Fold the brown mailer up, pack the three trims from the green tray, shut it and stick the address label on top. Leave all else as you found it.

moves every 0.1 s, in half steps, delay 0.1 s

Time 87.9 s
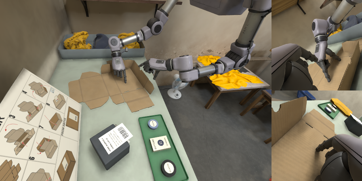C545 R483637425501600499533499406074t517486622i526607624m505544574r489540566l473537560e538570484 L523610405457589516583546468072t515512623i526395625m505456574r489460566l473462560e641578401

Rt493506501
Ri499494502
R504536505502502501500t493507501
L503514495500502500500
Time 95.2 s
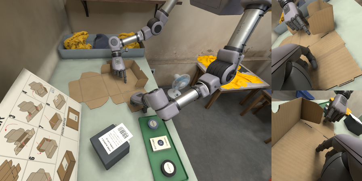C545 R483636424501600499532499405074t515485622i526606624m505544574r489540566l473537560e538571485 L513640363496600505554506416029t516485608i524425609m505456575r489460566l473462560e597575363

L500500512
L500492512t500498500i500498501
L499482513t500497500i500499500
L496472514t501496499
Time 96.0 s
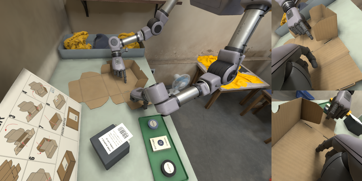C545 R483636424501600499532499405075t515485622i526606624m505544574r489540566l473537560e538571485 L513633365496600504554506416033t514488610i524423610m505456575r489460566l473462560e599575363

L489476533t502491496
L488482535t503490496
L491492530t502489496
Lt502491497
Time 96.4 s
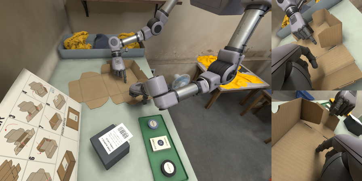C545 R483636424502600499532498405075t515485622i526605624m505544574r489540566l473537560e538570485 L511627368496600504553505416031t515486608i524424610m505456575r489460566l473462560e599576365

hold
hold
Lt500497500
Lt500498501
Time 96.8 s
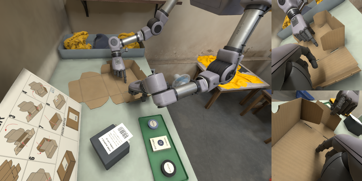C545 R483636424502600499532498405075t515485622i526605624m505544574r489540566l473537560e538571485 L510625369496600504554505416024t517479606i524424610m505456575r489460566l473462560e598576365

Lt499499501
Lt499499501
Lt499499501
hold
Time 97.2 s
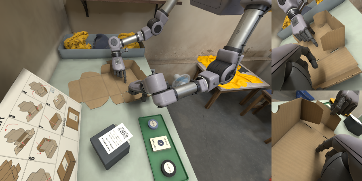C545 R483636424502600499532498405075t515485622i526605624m505544574r489540566l473537560e538571485 L510625370496600504554505416027t516482607i524424610m505456575r489460566l473462560e598576365

Lt499498501
hold
hold
L500514512t500495500
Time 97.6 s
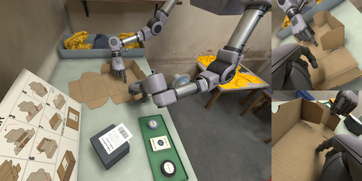C545 R483636424502600499532498405075t515485622i526605624m505544574r489540566l473537560e538571485 L511626370497600504554505416030t515485608i524424610m505456575r489460566l473462560e598576365

L505520499
L512530484506498501500t500494500
L517534473
L517532468505498503500t501493500
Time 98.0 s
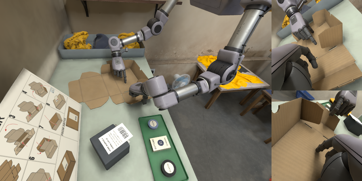C545 R483636424502600499532499405075t515485622i526605624m505544574r489540566l473537560e538571485 L512628367497600505554506416030t515485608i524424610m505456575r489460566l473462560e599575364

L513536475508500507500
L509540485511500509500t501499500
L500534504514500508500t500503500
L493520519514500508500t500504500
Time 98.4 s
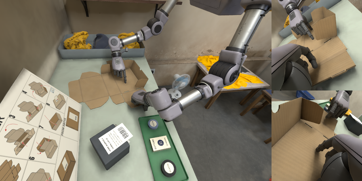C545 R483636424501600500532499405074t515486622i526606624m505544574r489540566l473537560e538571485 L514636363493599511554513417024t515479608i524424610m505456575r489460566l473462560e600575361

L489508526512500507500
L490502524509500505500t500502500
L495500516
L499498506502500501500t500501500
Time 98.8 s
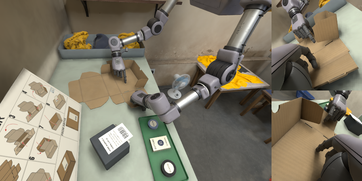C545 R483636424501600500532499405074t515486622i526606624m505544574r489540566l473537560e538571484 L512638368488597520553523418028t515483608i524424610m505456575r489460566l473462560e597575363

L501486503507500504500
L499468506511500509500
L496452514511500509500
L491440523509500505500
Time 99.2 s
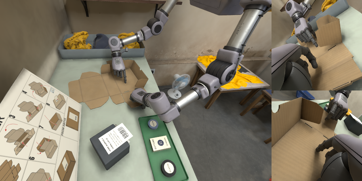C545 R483636424501600500532499405074t515486622i526606624m505544574r489540566l473537560e538571484 L511635370484596524552529420029t515484608i524424610m505456575r489460566l473462560e598575364

L488436530505500503500
L486438538
L483444543503500499500
L479446550
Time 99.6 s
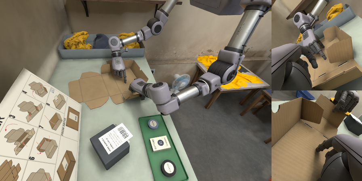C545 R483636424501600500532499405074t515486622i526606624m505544574r489540566l473537560e538571484 L508622376481594528551534421029t515484609i524424610m505456575r489460566l473462560e601577366

L476456555t501499500
L476466555
Rt494507501 L480476549
L487486537t500498499
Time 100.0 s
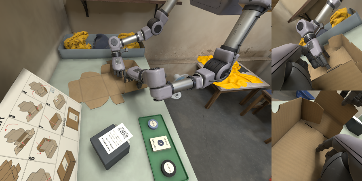C545 R483636424501600500532499405074t515486622i526606624m505544574r489540566l473537560e538571484 L503612388482594528551534421030t516485609i524424610m505456575r489460566l473462560e597578372

L493494519t500498499
L501498503
L509498482497498498500t500498500
L517496461495496497500
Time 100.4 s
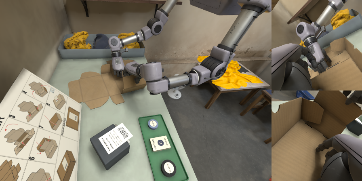C545 R483636424501600499532499405074t515486622i526606624m505544574r489540566l473537560e538571484 L501610393482594529551534421029t516484608i524424610m505456575r489460566l473462560e596578375

L519494446491494495500
L514494438490490494500
L488494439489482491500
L461496446488474488500
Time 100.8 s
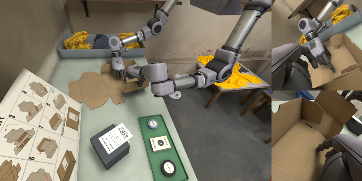C545 R483636424501600499532499405074t515486622i526606624m505544574r489540566l473537560e538571484 L504608382484596522556527422028t516483608i524424610m505456575r489460566l473462560e599577368

L442508453487470487500
L434522458487470490500t500501500
L431536463489470491500
L429548466490470489500
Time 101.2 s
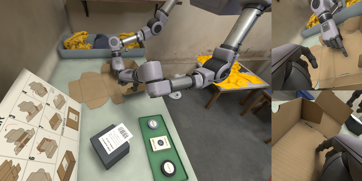C545 R483636424501600499532499405074t515486622i526606624m505544574r489540566l473537560e538571484 L494610371489599511573516433028t516483608i524424610m505456575r489460566l473462560e591574365

L440564475491476492500
L457574483493482496500
L478584494497490498500
L495584501
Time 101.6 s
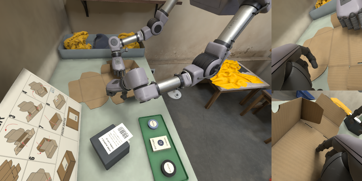C545 R483636424501600499532499405074t515486622i526606624m505544574r489540566l473537560e538571484 L481623365494600505584508447028t516483608i524424610m505456575r489460566l473462560e579570367

L500572507497498501500
L501556510
L497534512
L495518516
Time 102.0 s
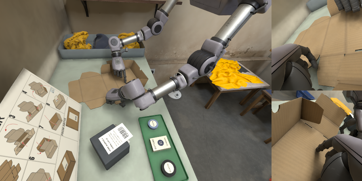C545 R483636424501600499532499405074t515486622i526606624m505544574r489540566l473537560e538571484 L480638366494600504586507449028t516483608i524424610m505456575r489460566l473462560e574568369

L492508521
L494508522
L499508518i500498501
L500508516502500501500
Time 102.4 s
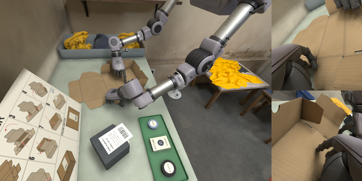C545 R483636424501600499532499405074t515485622i526606624m505544574r489540566l473537560e538570485 L478640369494600503586506449029t515485608i523425609m505456575r489460566l473462560e572568370

Rt494508501 L501504514504500505500
L500500512506500509500
L500496512508500510500t503497500
L500490512507500511500
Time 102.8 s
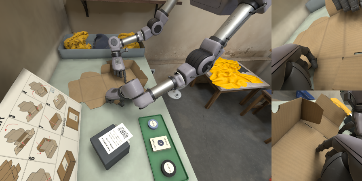C545 R483636424501600499532499405074t515485622i526605624m505544574r489540566l473537560e538571485 L478639369492600504585509449031t513486609i524423610m505456575r489460566l473462560e573568371

L500484512509500512500t505496499
L500480512510500511500t505495499
L499478513508498510500t506494498
L497478517508498510500t506493498
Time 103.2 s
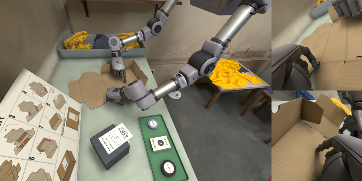C545 R483636424501600499532499405075t515485622i526605624m505544574r489540566l473537560e538571485 L478636370484598509584519449032t513487610i524423610m505456575r489460566l473462560e577570371

L494476522t507493497
L492474528
L492476533t508493497
L493480531t506495499
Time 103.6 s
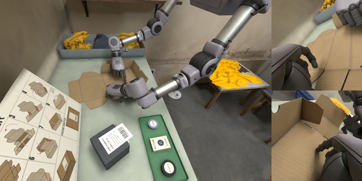C545 R483636424501600499532499405075t515484621i526605624m505544574r489540566l473537560e538571485 L476630371479597511583523449029t515483608i524423610m505456575r489460566l473462560e579572372

L492482537
L489484540
L490490539t503499501
L489484533t500500501
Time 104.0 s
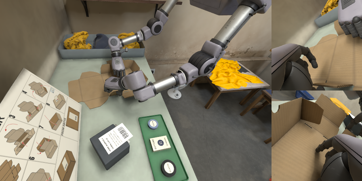C545 R483636424501600499532499405075t515485622i526605624m505544574r489540566l473537560e538571485 L474625378480597512583524450025t520480607i524423610m505456575r489460566l473462560e579572375

L486492538498500499500t499501501
Rt493508501 L483502548498500496500t498501501
L479516553495500490500t498502500
L477532556492500486500t497502500
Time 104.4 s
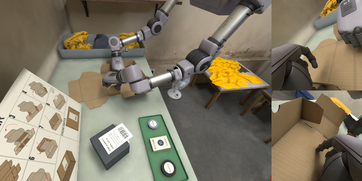C545 R483636424501600499532499405075t515485622i526606624m505544574r489540566l473537560e538571485 L471624386481597511583522450026t519481608i524423610m505456575r489460566l473462560e576572380

L479544553493500489500
L484550546t498501500
L489546533
L495538520t499501500
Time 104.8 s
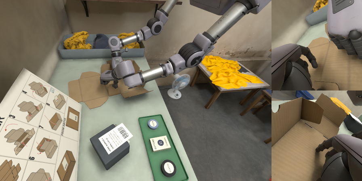C545 R483636424501600499532499405075t515485622i526606624m505544574r489540566l473538560e538571484 L466632397488599507585514449028t516483608i524423610m505456575r489460566l473462560e568568385

L498522508
hold
L504506500t500500501
hold
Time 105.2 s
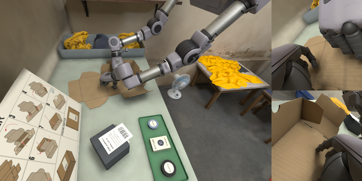C545 R483636424501600499532499405075t515485621i526606624m505544574r489540566l473537560e538570485 L465636400488599507585514449029t515484608i524423610m505456575r489460566l473462560e564566386

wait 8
Lt500499502
hold
hold
Rt492508501 Lt500498501
hold
hold
hold
hold
L507492492498508499500t500497501i500502500
L511476486498518496500t500496501i500504500
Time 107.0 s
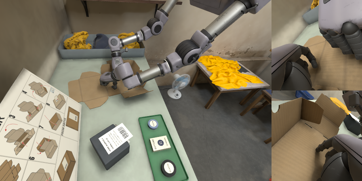C545 R483636424501600499532499405075t515485621i526606624m505544574r489540566l473537560e538571485 L465636400489599507585513448028t515483608i524423610m505456575r489460566l473462560e564566386

L512466477498524496500t500495500
L512468472498526496500i499505500
L513480468496528495500t500497500i499505500
L513488463494532494500t500498500i499505500
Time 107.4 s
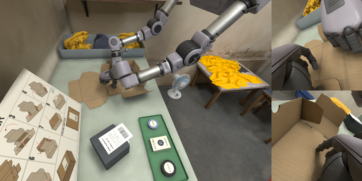C545 R483636424501600499532499405075t515485621i526606624m505544574r489540566l473537560e538571485 L467630395492600506574510434020t515478609i523429610m505456575r489460566l473462560e564565383

L514496462494532494500t500498500i499506500
Rt493508501 L514498462494530494500t500498500i500506500
L516500463494530494500t500498500i500506500
L515498464494528494500t500497500i500506500
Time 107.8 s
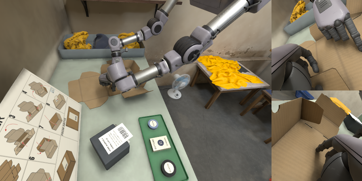C545 R483636424501600499532499405075t515485621i526606624m505544574r489540566l473537560e538571485 L470629387497600503557504418014t516475609i522436610m505456575r489460566l473462560e557558376

L508498467496522495500t500497500i500506500
L502500473497512498500t500497500i500506500
L500500484t500496499i500506499
Lt500496499i500506499
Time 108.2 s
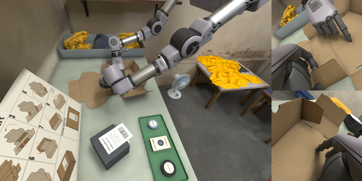C545 R483636424501600499532499405075t515485621i526606624m505544574r489540566l473537560e538571485 L471629381499600500546500411006t516471609i522444610m505456575r489460566l473462560e550548370

L503500499t500496500i500505500
Lt500496500i500504500
Lt500495500
Lt500495500
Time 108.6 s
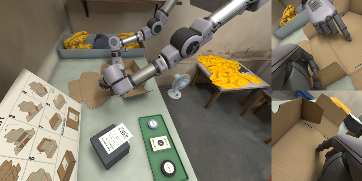C545 R483636424501600499532499405075t515485621i526606624m505544574r489540566l473537560e538571485 L471628381500600500546500411000t516466608i521450610m505456575r489460566l473462560e550548370

Lt500499499
Lt501496498i500506497m500500498r500500499l500500499
Lt501492495i499510493m500500497r500500497l500500497
L503500499t501488494i499512491m500500497
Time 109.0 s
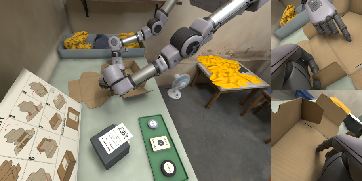C545 R483636424501600499532499405075t515485621i526606624m505544574r489540566l473537560e538571485 L471628381500600500546500411000t516465608i521451609m505456574r489460565l473462559e550548370

L511494502498500503500i499511492m500500497r500500497l500500497
L520486505495500509500t502488494i499512491m500500497r500500497l500500498
L530482509493500512500m500500497l500500498
L538484514492502514500m500500497r500500497l500500498
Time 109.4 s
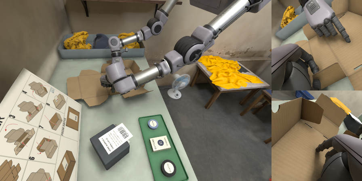C545 R483636424501600499532499405075t515485621i526606624m505544574r489540566l473537560e538571485 L473626382495600497546500411000t515464608i521451610m505456570r489460561l473462556e557556372

L548486517492502516500m500500497l500500498
L554492519491500518500m500500497r500499497l500499498
Rt493508501 L557500521490500520500
L557510521490502517500t503488495m500500497l500499498
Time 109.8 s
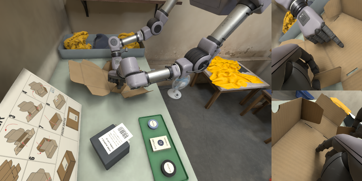C545 R483636424501600499532499405075t515485621i526606624m505544574r489540566l473537560e538571485 L481623385481598490546500411000t515464608i521451610m505456566r488459558l473462553e574571378

L556520520490502517500r500499499
L554530519490500517500
L552538518490500517500m500499499r500499499l500499499
L544540513491500515500
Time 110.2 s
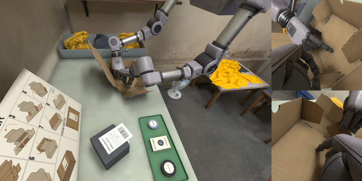C545 R483636424501600499532499405075t515485621i526606624m505544574r489540566l473537560e538571485 L491624389467593483546500411000t515464607i521451609m505456563r488458556l473461552e591579385

L533538508493500512500
L518528504
hold
hold
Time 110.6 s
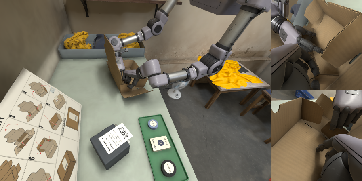C545 R483636424500600499532499405075t514485621i526606624m505544574r489540566l473537560e538571485 L494628391459589480546501411000t513464607i521451609m505455563r488458556l472460551e601581389

Rt494508502
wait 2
Rt495509501
Rl500501500
hold
